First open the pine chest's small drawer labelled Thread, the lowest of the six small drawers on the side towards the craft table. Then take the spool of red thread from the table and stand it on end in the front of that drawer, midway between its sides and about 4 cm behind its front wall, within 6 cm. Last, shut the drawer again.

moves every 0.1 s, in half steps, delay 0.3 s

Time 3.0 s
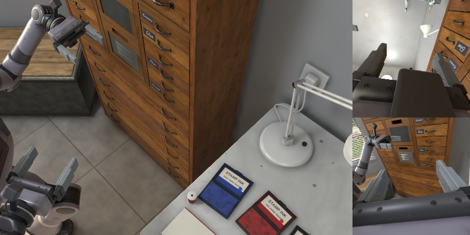C557 R423681341530513595595500470094e399740260 L428695434574507433567496574094e340741452

hold
L508496500498502499500
L520488503493504498500
L526484505484506496500
L526482505474510495500
L524484503467510495500
L523486506463508496500
L523490508460506499500
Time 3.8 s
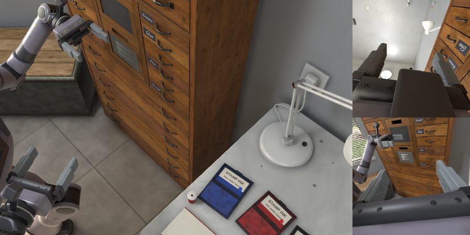C557 R423681341530513595595500470094e399740260 L431693434572502431569499572094e343740453

L521492508461502503500
L521494508462500505500
L519496509460498507500
L520500511461496509500
L518502511463494511500
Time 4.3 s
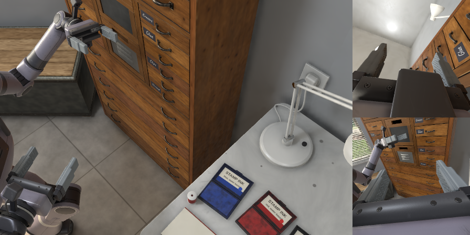C557 R423681341530513595595500470094e399740260 L438689436567475431574524563094e350745449

L519506509464492512500
L519508509465490514460
L517510510465490514460
L517510510467490516460
L519514509467488516500
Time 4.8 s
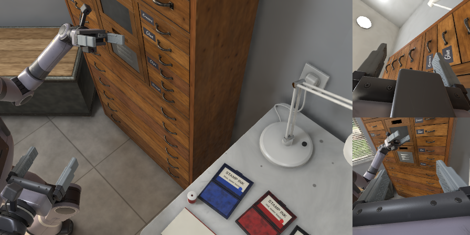C557 R423681341530513595595500470094e399740260 L443690439574460446567551553094e349749442

L519516509467486516462
L517520510468484518500
L517520508470484517500
L519522507470484519500
L519526507470482519500
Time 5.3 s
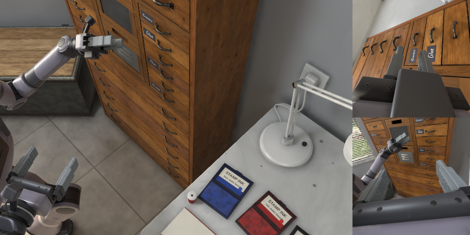C557 R423681341530513595595500470094e399740260 L448693442585458468553575540032e344751438

L516526506472480518500
L517528501471480517500e474366618
L518532499471480517500
L518538503472478518500
L518540503475476520500
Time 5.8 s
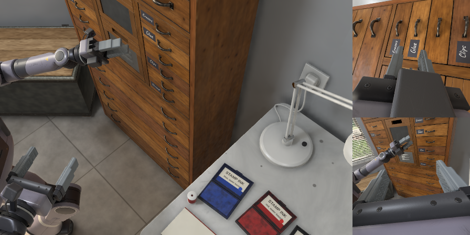C557 R423681341530513595595500470094e399740260 L452699443594468492533591524032e332738452

L519544501476474519500
L520548498476472519500
L518552499478470519500
L518558497482468518500
L520566490484466517500
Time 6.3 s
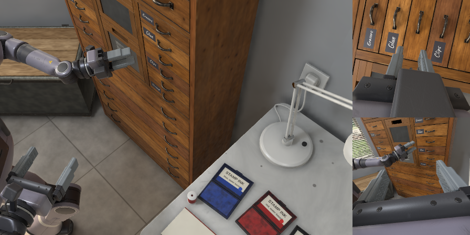C557 R423681341530513595595500470094e399740260 L457711443597486518513599506032e340718468

L522576481485466515500
L526582474489466513500
L528588467497464511500
L528592461502466508500
L528592454507472504500
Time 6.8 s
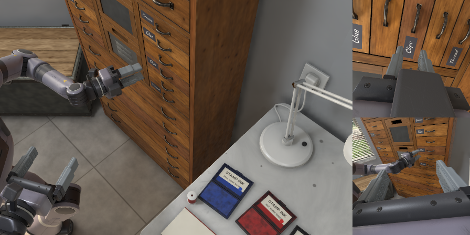C557 R423681341530513595595500470094e399740260 L463728439588506547498600492032e357733460

L528588454509480502500e542538421
L524572460
L517550472502496499500
L510528485
hold
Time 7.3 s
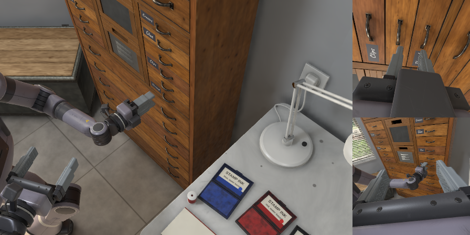C557 R423681341530513595595500470094e399740260 L469749429574507567495600494032e371751435

L500502500
hold
hold
hold
L509504510
L518506520
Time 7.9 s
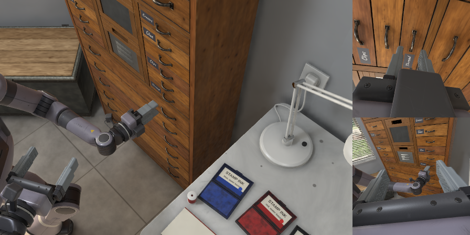C557 R423681341530513595595500470094e399740260 L472756425573507568495600495032e373753429

L529506529
L535506534
L532504530
L526500524
L518500518
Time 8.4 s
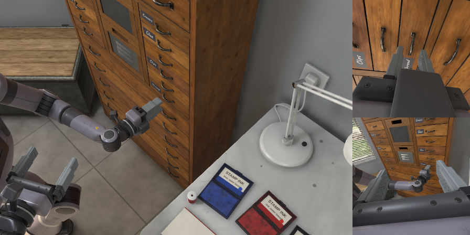C557 R423681341530513595595500470094e399740260 L476758429573506568496600495032e375752430

L515502515
L509500510
L503500503
hold
L499500498500500500468
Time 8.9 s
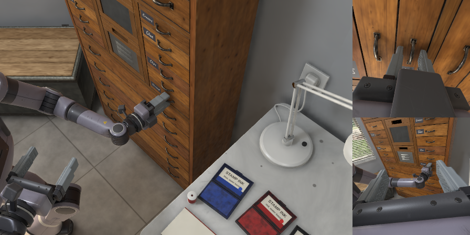C557 R423681341530513595595500470094e399740260 L482758435573506568495600495032e379750431

hold
hold
hold
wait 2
L498498499
L488498489
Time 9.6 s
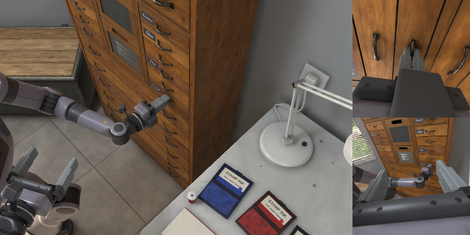C557 R423681341530513595595500470094e399740260 L482758435573507568495600495007e379750431

L477498478
L459498458
L445498447
L439500439
L439500439500502500500
L439500439e471512486
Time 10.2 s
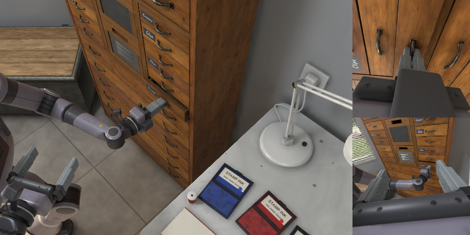C557 R423681341530513595595500470094e399740260 L477758430573507568495600495007e376752430

L441500440e473512485
L453500451e477510486
L467500464500502500523e484508488
L481500478
hold
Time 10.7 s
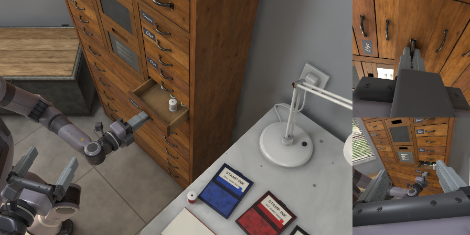C557 R423681341530513595595500470094e399740260 L463758417572507569495600495007e369755427

hold
hold
L497502497
hold
hold
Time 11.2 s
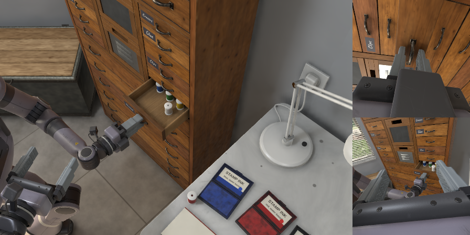C557 R423681341530513595595500470094e399740260 L459758413573507568495600495025e367756425

hold
L487500489
L476500476498500501500
L478504473487506499500
L490506480477512498500
L498508486470516498500
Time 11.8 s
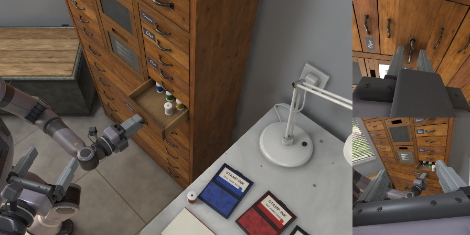C557 R423681341530513595595500470094e399740260 L458758412573507568495600495030e366757425

L502508487466516499500
L504508486465516502500
L506506484465516502500
L507506481466516504500
L510506478466516506500
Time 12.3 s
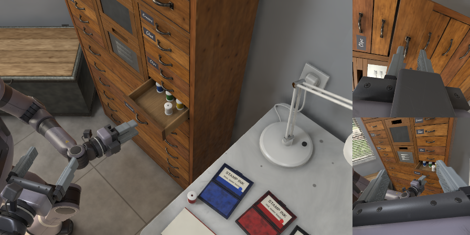C557 R423681341530513595595500470094e399740260 L455760407579520558494597475030e361757426

L515504473467514509500e511496509
L518502470466512512500
L523498464467512514500
L526496459467510516536
L532492451468508520500
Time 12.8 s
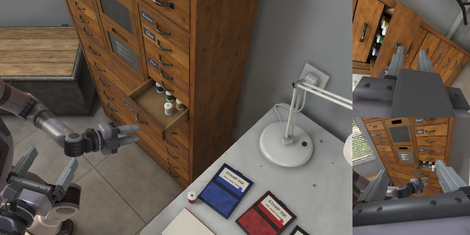C557 R423681341530513595595500470094e399740260 L457761402585536539486586450030e360756429

L536490446469504522500
L542482436469502523500
L546478428472500525500
L551474423472498525500
L554472420474496526500
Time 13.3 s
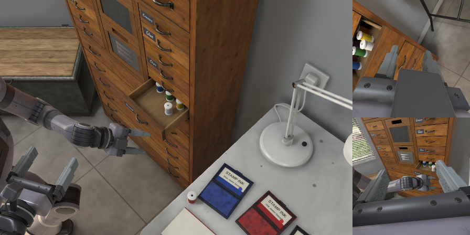C557 R423681341530513595595500470094e399740260 L464760391580557517469564429051e371756422

L557466417474494526500
L557464415476490526500
L555466415478488523500
L555468415477488521500
L552472420476488519500
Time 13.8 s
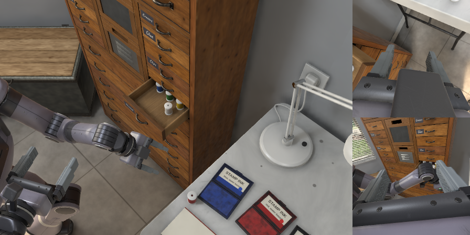C557 R423681341530513595595500470094e399740260 L479752369562578500459532415066e394749401

L548480430478488519500e550424456
L539492449483490513500e539440483
L527504471487492506500e521466494
L515506487
hold
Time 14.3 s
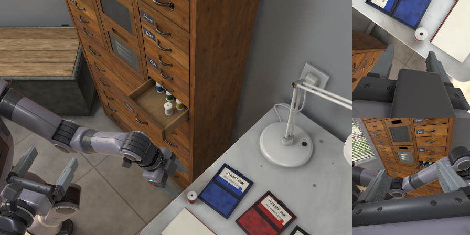C557 R423681341530513595595500470094e399740260 L492745346545588488464506407066e411729383

L502502501500500500500
hold
L501500502
hold
hold
